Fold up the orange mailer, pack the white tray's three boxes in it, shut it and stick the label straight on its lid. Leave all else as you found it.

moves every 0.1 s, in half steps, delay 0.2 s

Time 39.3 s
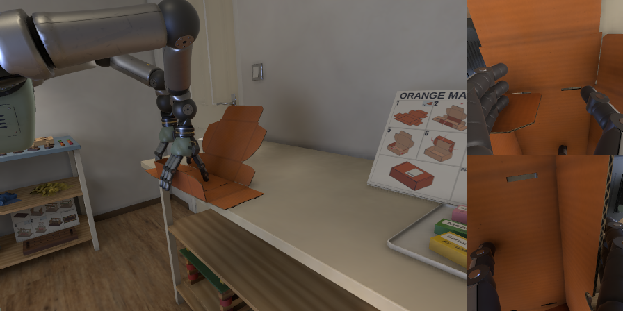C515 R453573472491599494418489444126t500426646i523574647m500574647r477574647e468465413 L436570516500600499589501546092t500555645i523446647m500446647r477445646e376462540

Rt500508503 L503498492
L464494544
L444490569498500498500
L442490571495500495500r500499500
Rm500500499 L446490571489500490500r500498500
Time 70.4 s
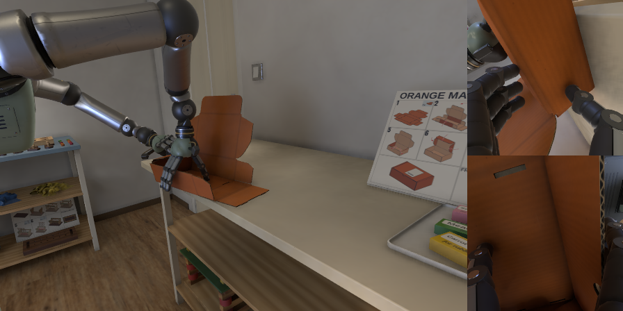C515 R453574473492600495418490444126t500423645i523574647m500573647r477573647e468465413 L439563519569526432517585550053t500535645i523460647m500464646r477467646e324497558

Lt500502500r500499500
R497512494t500508501i500496499m500499500r500497499 L503498496500502498500r500499500
R499512494493500509500t500509501i500493500r500494500 L503496494500504498500t500498500r500502500
R501512496t500511500i500490499r500491499 L505496493500506498500t500502500r500499500
R504512499493498509500t500515501i500490500r500490500 L505496493501506496500t500501500
R504512499t500510504i500500501m500496502r500500501 L505496493499506496500t500502500i500503500r500498500
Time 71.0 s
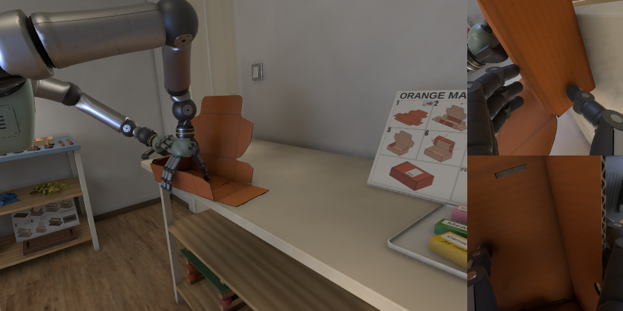C515 R453574473492599494418490444126t500424644i523570647m500574646r477570647e468465413 L439563519569525432518585550055t500537645i523461647m500464646r477465647e325497558

R504512499t500507505 L505496495499508496500
R502514498493498509500t500510504i500500501m500492502r500500501 L507494493501508496500
R506514499m500493501 L507494491501508496500
R506516501492498511500i500496500r500496500 L507498491499506496500
R506518501 L507500491t500497500
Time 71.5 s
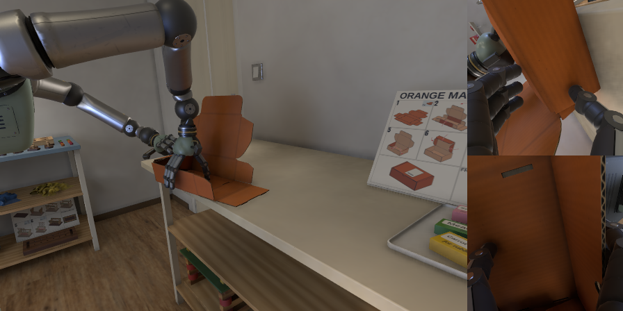C515 R454573474491599493418489444125t500429645i523566648m500571647r477566648e467465415 L439562518565523428523584549058t500540645i523463647m500464646r477464647e327497557

L507502491
L507504491t500497500
Rm500498500 Lt500497501
Lt500497501
R499518496
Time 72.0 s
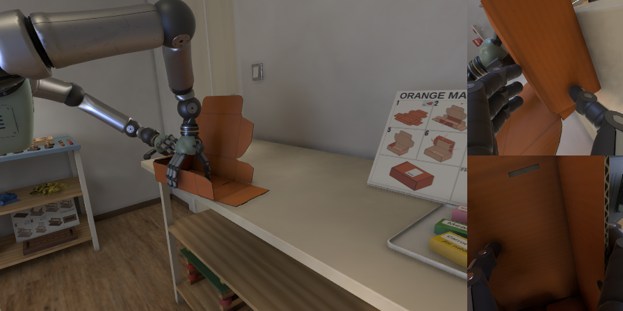C515 R456573475491599493418488444115t500434646i523562648m500567648r477563648e467465415 L439562518564523427525584548057t500539644i523463647m500464646r477464647e328498557

R499518496492498511500
Rt500504501i500499500m500498500r500497500
hold
R499518496 L505500491504502497500t500502501i500497500m500496500r500496500
R499518496492498511500t500506501i500498499m500498500r500497500 L503498492513498496500t500507501i500493500m500493500r500493500
R499516496490498513500 L502498498517496492500t500512500i500489499m500490500r500490500
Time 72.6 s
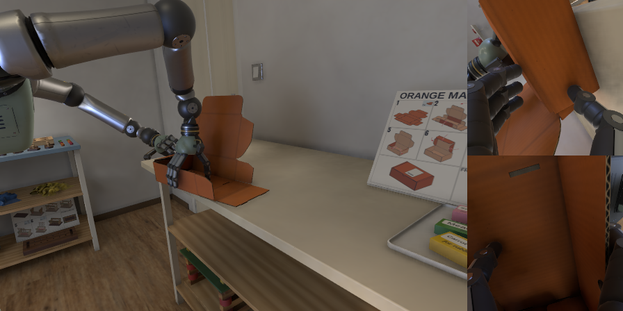C515 R456573475491599493418488444112t500435646i523561648m500565647r477563647e467465415 L439563519565523427525583549056t500538645i523463647m500464646r477464647e328497557

R499516496490498513500t500508502i500497500m500497501r500496501 L502502502518498488500t500517500i500485499m500489500r500489500
R497516494490498513500t500509501i500497500m500496500r500496500 L501502504518500486500t500519499i500486499m500488500r500488500
R495516493490498513500t500510502i500496501m500495501r500495501 L503498506516500488500t500514499i500484499m500488500r500488500
R495516493490498513500t500511501i500496500r500495500 L503496504516500488500i500486499m500490500r500490500
R495516491490498513500t500513501i500496500m500496500r500494500 L504496503518502486500i500489500
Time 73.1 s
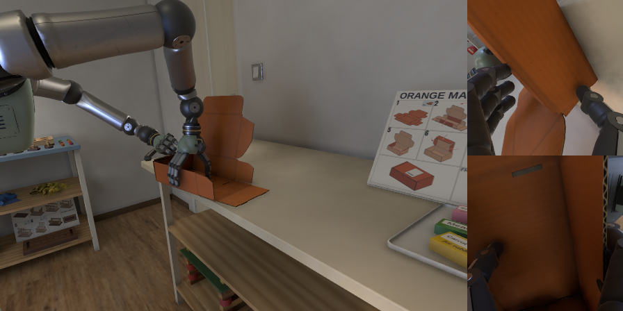C515 R457572475488599491418485444106t500437645i523558647m500561648r477559647e466465417 L440563519568528433532572562087t500555645i523446646m500450647r477450647e326495558

R493516491t500514501i500496500m500496500 L504494503518502486500t500501500i500494500e506490501
Rt500516501i500496500m500495500r500493500 L503494504516500488500i500499500
Ri500496500m500496500 L504494503514502488500i500502501
Rt500513502i500498500m500498500 L506496501512506487500i500504501
Rt500509501i500501499m500500499r500496500 L508498501510508489500i500507501
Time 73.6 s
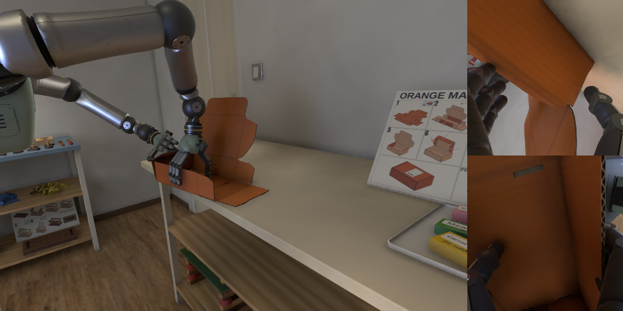C515 R457572476487599489419483444100t500438645i523553647m500556648r477557647e465465418 L441562521571529436540559571100t500560645i523433645m500442647r477442647e326493558

Rt500507501m500502499r500498500 L508498503508508489500i500509502
Rt500506501i500503499 L508500501508508489500i500512502
Rt500505501i500503500m500503500r500499500 L510500501508512489500i500514502
R495514493493500509500t500507501i500499500m500499500r500497500 L512502500507514491500i500516503
Rt500507501i500499500m500499500 L512502500505516491500i500517503
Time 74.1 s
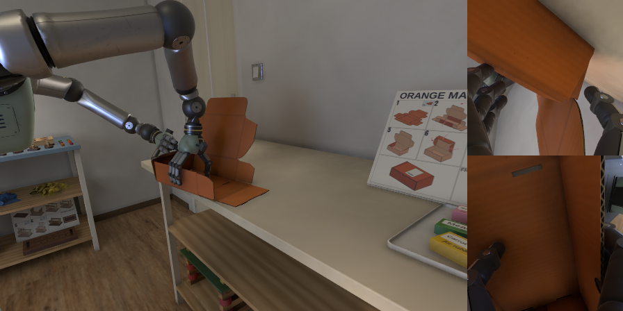C515 R456572476486598489419483444099t500439644i523552647m500555647r477556647e465465418 L442560521569527433550548572100t500560645i523431645m500442647r477442647e328493558

Rt500506501 L510504497503516492500i500519503
L511504495503516494500i500521503
L509504493503516494500t500497501i500511503m500502500r500502500
L509504493503516494500t500493501i500510503m500504500r500503500
Ri500501500r500498500 L509506495503512494500t500492502i500509503r500504501
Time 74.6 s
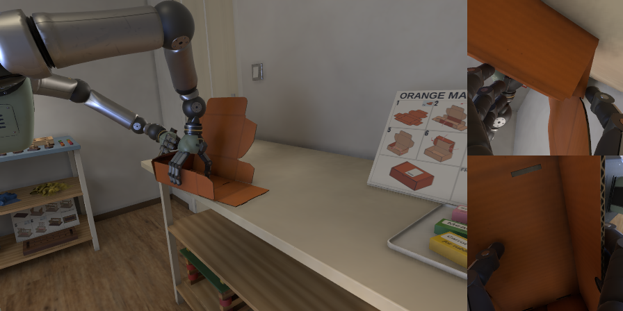C515 R456572476486598489419482445100t500438644i523553647m500555647r477555646e465465418 L445559521560524424564543564101t500561645i523433645m500442647r477442647e336495557

L505504495503506496500t500491502i500511503m500504501
Rm500501500 Lt500491501r500503500
Lt500491501i500513503m500503501r500503500
Rt500505501 Lm500502500
Lt500495500i500511502m500502500
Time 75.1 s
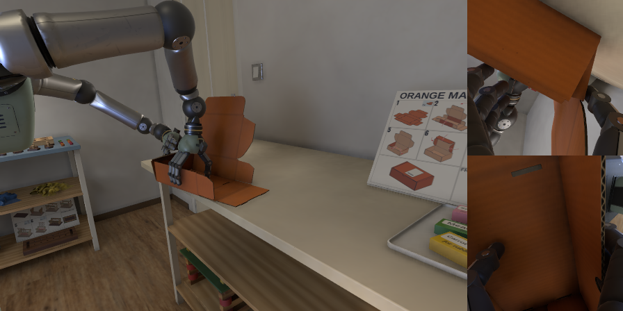C515 R456572476486598489419482445099t500439644i523553647m500555647r477556646e465465418 L446560520554522419570542558092t500556646i523432645m500447647r477446648e341496556

Lt500499500m500500499
Lt500501499i500509501r500499499
Lt500502499
Lt500499500i500509502m500501500r500501500
L499502496500502500500t500488500i500514502m500506500r500506500
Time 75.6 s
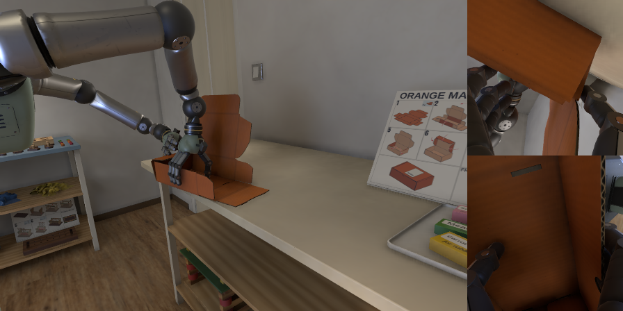C515 R456572476486598489419482445100t500438643i523553647m500556647r477556646e465465418 L446560520554522419570541558087t500553646i523436646m500448647r477447647e341496556

L495502493498502500500t500485500i500516502m500508501r500508501
L493502493496502499500t500483499i500517501m500508500r500508500
L491500493496504499500t500485499i500515501m500507500r500508500
L491500493t500487498i500514500m500507499r500507499
L491500491498504500500t500487497i500513500m500507499r500508499
L488500486496504499500t500490498r500504499
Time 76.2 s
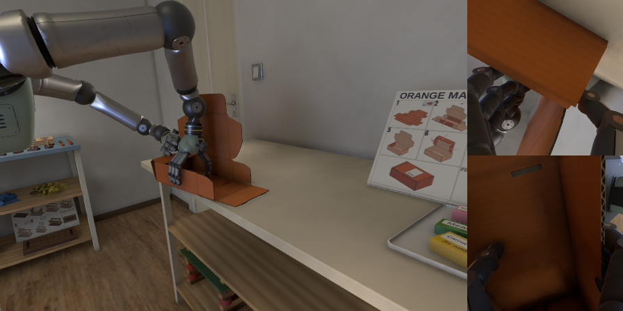C515 R456572476486598489419482445100t500439643i523553647m500556647r477556646e465465418 L444560519552520417572543555067t500542646i523447647m500457647r477456647e340497556

L490500485i500511500m500505500r500505500
L494500483498498502500t500494499i500508500m500501500r500501500
L498500482500492502500t500495500i500506500m500499500r500499500
L501500480502488502500t500496500i500504500
L505500478502488502500t500497500m500497500r500497500
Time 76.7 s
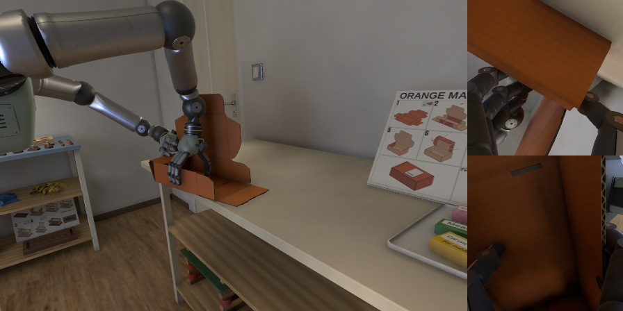C515 R456572476486598489419482444099t500440643i523553647m500556647r477557646e465465418 L443560518552519417572543555061t500543645i523453647m500464646r477464646e339497556

R497514494 L505502476502488502500t500498500i500502500
L505502478502490502500
L502500484500494502500m500498500r500498500e504496501
L502500488t500497500e506496501
hold
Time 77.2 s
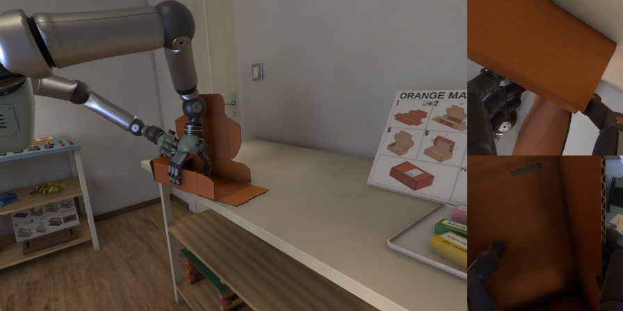C515 R456572476486598489419482444099t500440643i523553647m500556647r477557646e465465418 L444560515562522424564543564067t500546645i523455646m500461646r477461646e334496557

hold
Lt500510500i500505500m500499500
Lt500518498i500508500
Lt500523496i500511500
Lt500524494i500510500
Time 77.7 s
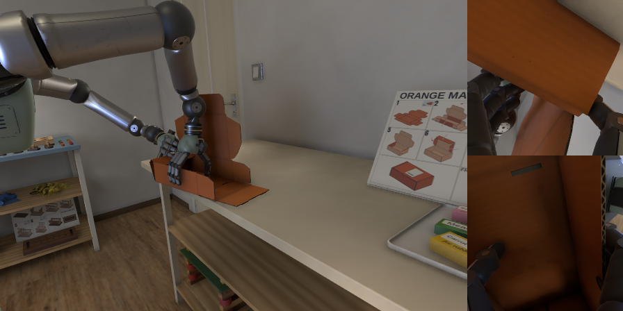C515 R456572476486598489419482444099t500440643i523553647m500556647r477557646e465465418 L444559515562522425563543565072t500550645i523457646m500460646r477460646e334495557

Lt500520494
Lt500503500i500505500
Lt500492504i500502500
Lt500487505i500499500
Lt500489503i500497499
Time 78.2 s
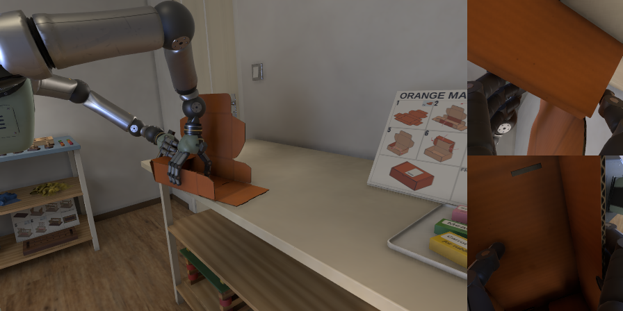C515 R456572476486598489419482444099t500440643i523553647m500556647r477557646e465466418 L444559514562521425563544564095t500572641i523462647m500460646r477460646e334495557

Li500496499
Li500496499
hold
L498498498500502500500
L490494501489506505500i500500501
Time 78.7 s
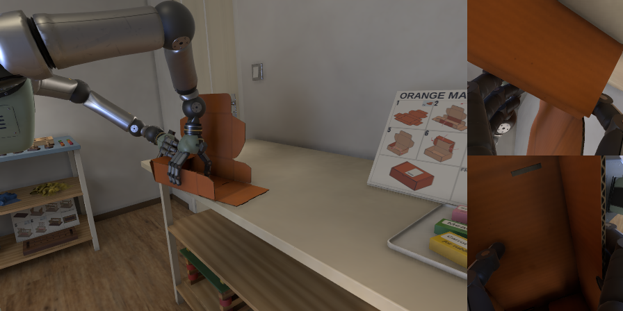C515 R456572476486598489419482444099t500440643i523553647m500556647r477557646e465465418 L444560514562522425563544564085t500562644i523458646m500460646r477460646e335495557

L483490504481514508500i500502502
L483490508481520508500t500501501i500504503
L485492510485524508500t500503501i500506502
L490496515491530507500i500507500
L492502515497534506500t500502501i500506498
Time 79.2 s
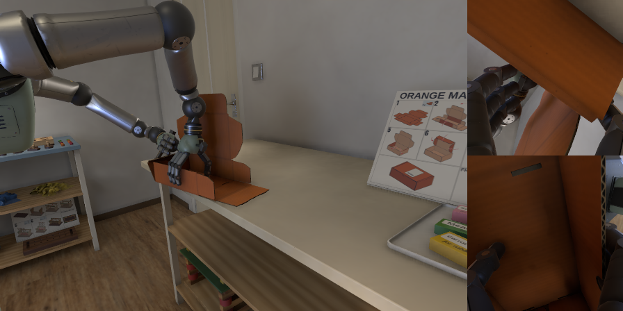C515 R456572476486598489419482444099t500440643i523553647m500556647r477557646e465465418 L441558516552515416567554551087t500564644i523458648m500460646r477460646e336498557

L494504515500534502500i500501498
L496504514502532498500t500499501i500496497
L494504511507534495500t500496501i500493497
L494506511510534489500t500493501i500493499
L495508509510530485500t500491500i500497501
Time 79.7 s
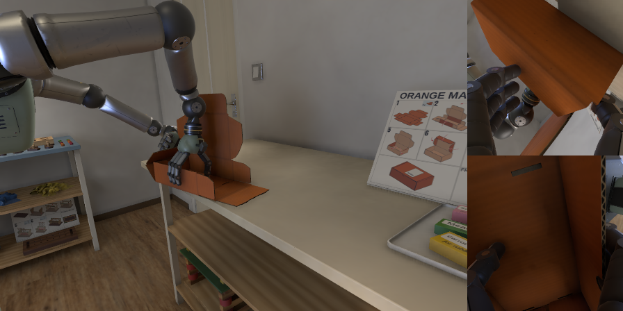C515 R456572476486598489419482444099t500440643i523553647m500556647r477557646e465465418 L438558521520515403580555525090t500568644i523460645m500460646r477460646e354501551

L491508507512524484500t500490499i500500502
L492508503513518482500t500491498i500502501
L492508499513510480500t500494499
L495502491507492491500t500497500
L498494484497474506500t500500502i500501500
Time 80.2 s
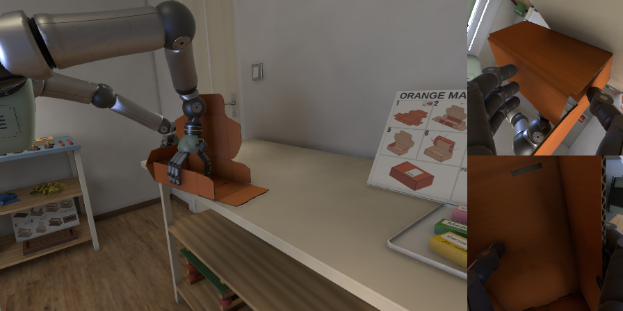C515 R456572476486598489419482444099t500440643i523553647m500556647r477557646e465465418 L436561523504524403591539514085t500562643i523458646m500460646r477460646e363500547

L500490482492466513500t500498503
L503490480492464513500t500495504i500503501
L507490477493464509500t500494504
L509490475495464507500t500495504i500504502
L510492473497464506500t500498502i500504501
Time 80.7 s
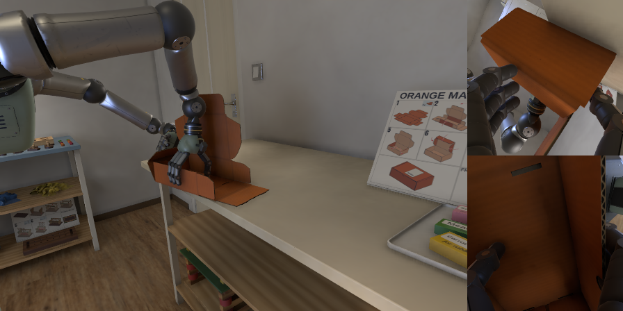C515 R456572476486598489419482444099t500440643i523553647m500556647r477557646e465465418 L437560520527522406582546534086t500563645i523458646m500460646r477460646e352496553

L508494473499464504500t500500501
L505496480500478502500
L502498488500492500500
hold
Lt500497496i500493499
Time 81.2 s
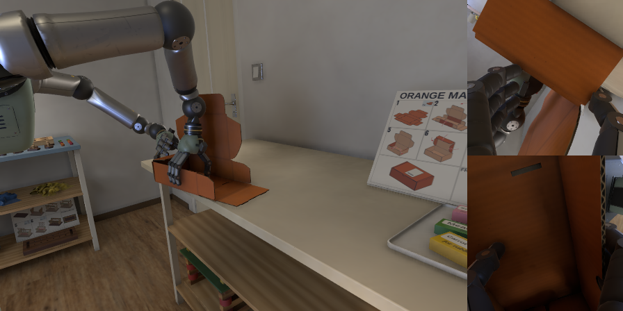C515 R456572476486598489419482444099t500440643i523553647m500556647r477557646e465465418 L439558516550522416569549554088t500565646i523463647m500460646r477460646e339491557

L501500494t500503494i500491498
L501502492t500503493i500492497
L503504492t500499494i500493497
L505504495t500500497i500498499
L503504494t500498502i500502501
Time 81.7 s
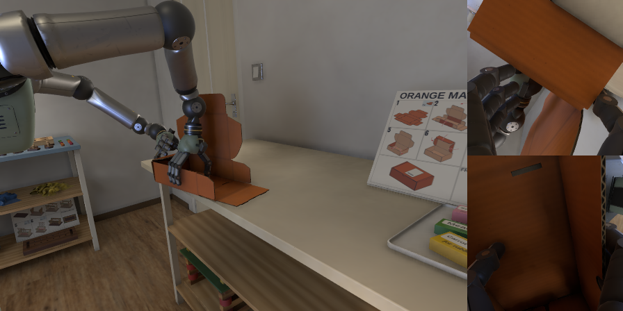C515 R456572476486598489419482444099t500440643i523553647m500556647r477557646e465465418 L439558515550522416569549554090t500567641i523455645m500460646r477460646e339492557

L503506494
L503508494
L503510494t500489507i500509503
L501510492t500488507i500508503
hold
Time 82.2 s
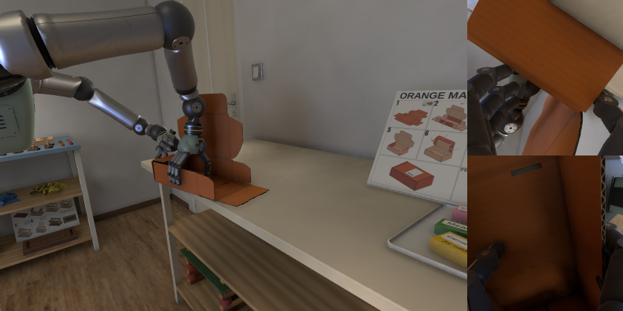C515 R456572476486598489419482444099t500440643i523553647m500556647r477557646e465466418 L440559515550522416568549554088t500566642i523452646m500460646r477460646e340493557

Lt500490505i500512501
Lt500493504i500512501
L499508490t500497502
hold
L495504489505498491500
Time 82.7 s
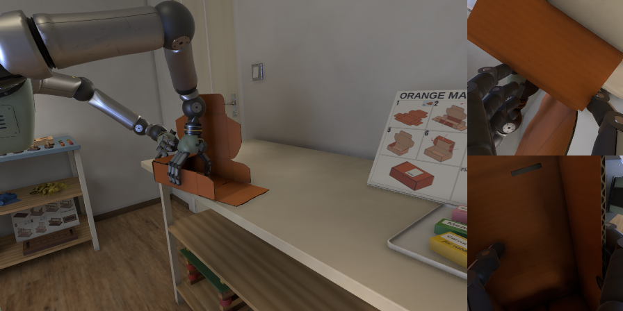C515 R456572476486598489419482444099t500440643i523553647m500556647r477557646e465465418 L441560515551522417568550554085t500562647i523451648m500460646r477460646e340493557

L493500489512496484500
L491498491515496482500
L489500490514494484500
L491506491512496487500
L493512491509498491500
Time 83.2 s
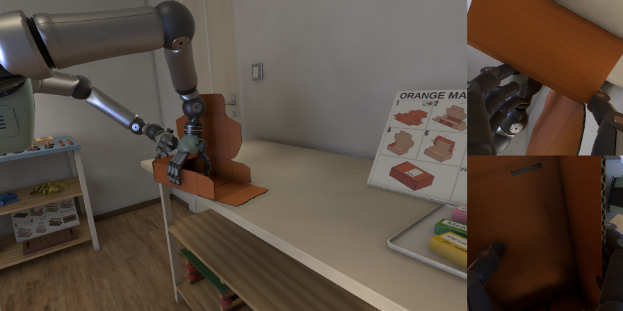C515 R456572476486598489419482444099t500440643i523553647m500556647r477557646e465465418 L440558514556522420571538560087t500564647i523454648m500460646r477460646e336490558

L495516491507498495500t500497496
L495520491506498497500t500503493
hold
L495520495504498497500t500500494
Lt500500497
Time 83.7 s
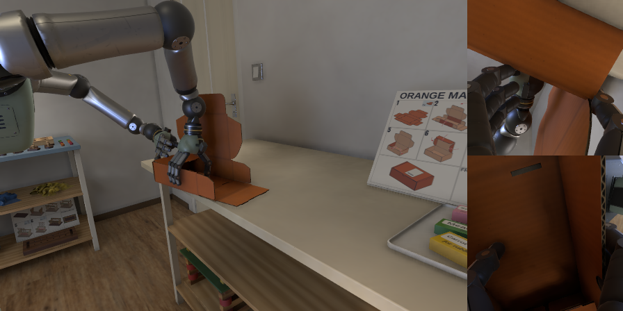C515 R456572476486598489419482444100t500439643i523553647m500556647r477557646e465466418 L440557514557522421571533562088t500565643i523455648m500460646r477460646e335490558

Lt500496502
Lt500491506
L495524495t500489507
L495526493t500488506
L495528493t500488506
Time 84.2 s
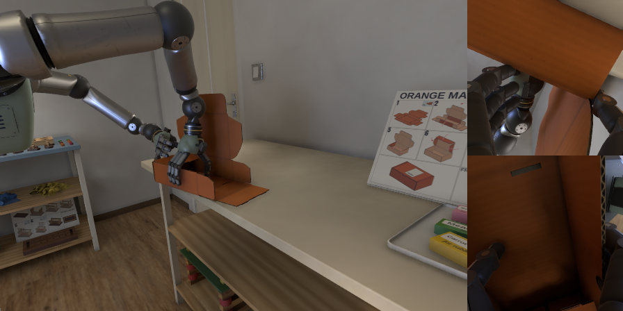C515 R456572476486598489419482444100t500439643i523553647m500556647r477557646e465466418 L440557514558522422571533562086t500563642i523455648m500460646r477460646e335490558

L493530491t500491505
L491532489t500496503
L490534487t500502500
hold
hold
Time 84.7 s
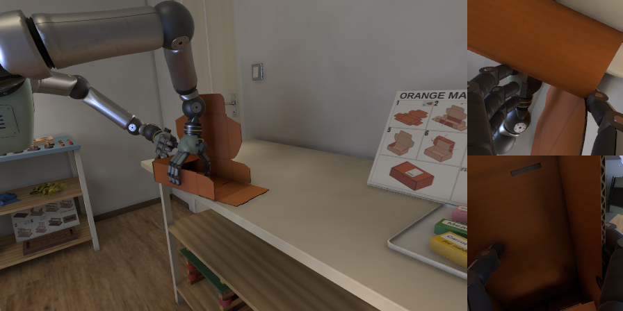C515 R456572476486598489419482444100t500439643i523553647m500556647r477557646e465466418 L440558514559521422571533563084t500561647i523452648m500460646r477460646e335491558

Lt500498497
Lt500500494
L489530492506500499500t500503493
L486528498506488499500t500500494e474514500
L482528502504476501500t500501497e451518502
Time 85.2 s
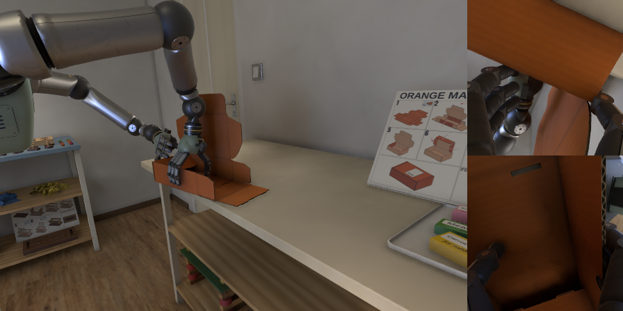C515 R456572475486598489419482444100t500439643i523553647m500556647r477557646e465466418 L440558513558521422571534562087t500564643i523455648m500460646r477460646e335491558

L479528503504472501500t500500502e447516501
L479528503504472501500
L479528503502470502500t500494505
L479528503502470502500t500492505
L479526503500472502500t500495503
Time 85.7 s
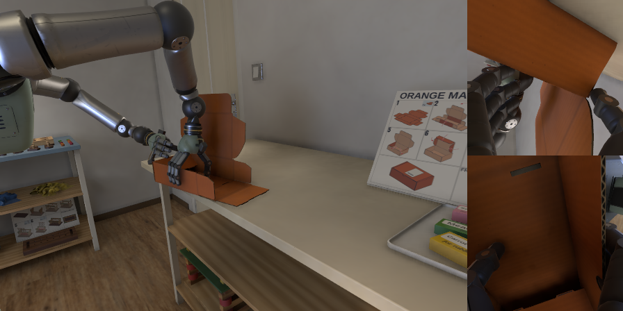C515 R456572475486598489419482444100t500439643i523553647m500556647r477557646e465466418 L438558515573521436555537575089t500566641i523455648m500460646r477460646e325493558

L480526501499474504500
L484524500502484502500
hold
L494522497506498501500
hold
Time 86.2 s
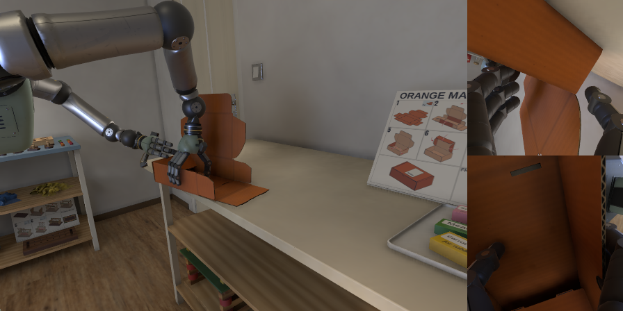C515 R456572475486598489419482444100t500439643i523553647m500556647r477557646e465466418 L435559516585520451538542583084t500561645i523454648m500460646r477460646e315495557

hold
Lt500485500i500498498m500503500r500503500
L494520497t500469500
Lt500474502i500506499
Lt500478501i500515499
Lt500481501
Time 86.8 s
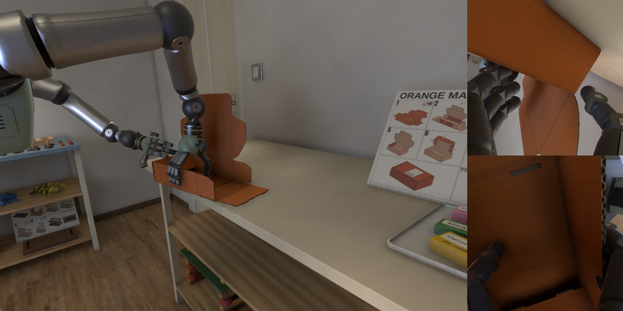C515 R456572475486598489419482444100t500439643i523553647m500556647r477557646e465466418 L435560517585520452537542583071t500550645i523452647m500461646r477461646e315495557

Lt500481499
Lt500482499
hold
Lt500486498
Lt500483495
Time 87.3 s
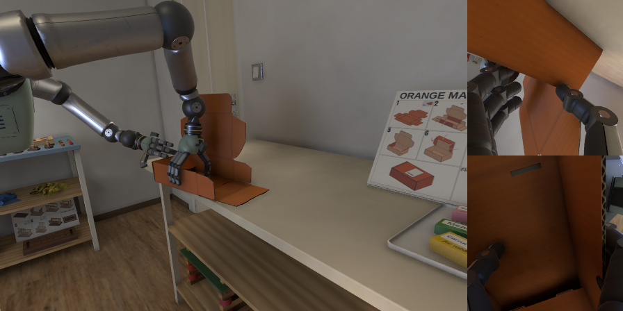C515 R456572475486598489419482444100t500439643i523553647m500556647r477557646e465466418 L435560516585520452537542583040t500520646i523454647m500462646r477462646e315495557

Lt500480494
Lt500482492
L493518493506504503500t500487494
L493518489502498512500t500496497
L493518489501490524500t500508502
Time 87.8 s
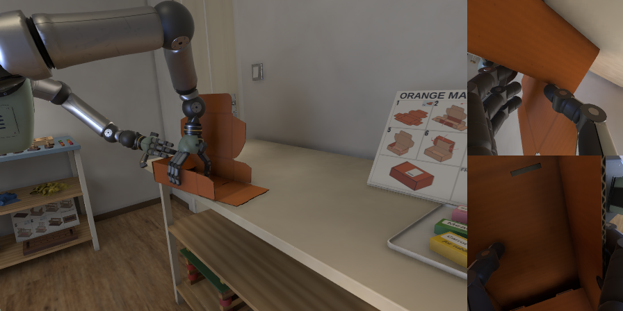C515 R456572475486598489419482444100t500439643i523553647m500556647r477557646e465466418 L435560517586520453536542583025t500505643i523452647m500462646r477462646e315495557

L493518491498488530500t500516506
L495518489498488532500t500526508i500511499
L497520490499486534500t500530509i500510499
L497526490501486536500t500530509i500509499e516480504
L497530492503488537500t500531509i500507499e525476505
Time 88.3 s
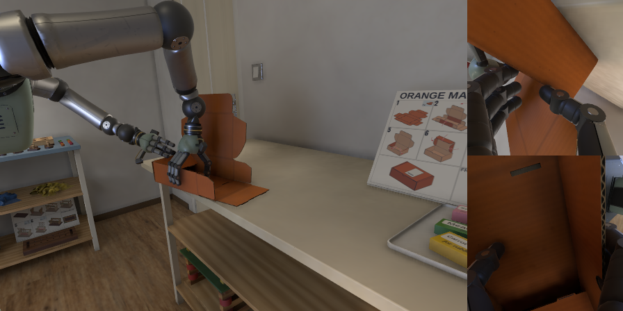C515 R456572475486598489419482444100t500439643i523553647m500556647r477557646e465466418 L435559515584534458520551583023t500503640i523461646m500462646r477462646e313491558

L495536491505490539500t500532509
L495540491506490543500
L493544489506490545500
L494548487504490543500
L492552483504492543500
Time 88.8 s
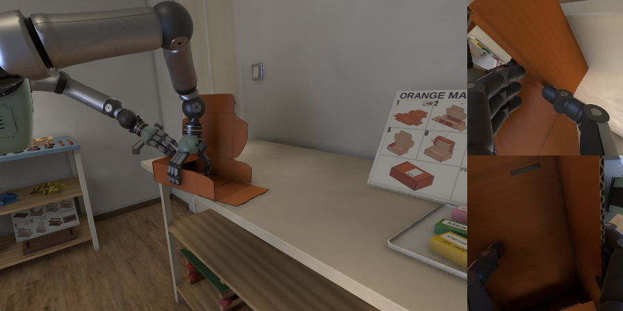C515 R456572475486598489419482444100t500439643i523553647m500556647r477557646e465466418 L436559514573561469493551586025t500505640i523468645m500462646r477462646e321481559

L491556481505492541500t500514508
L489558478505490541500t500518510
L487560474502490543500t500520511
L486560468502490543500t500525512
L486564466504490543500t500530513e600486477
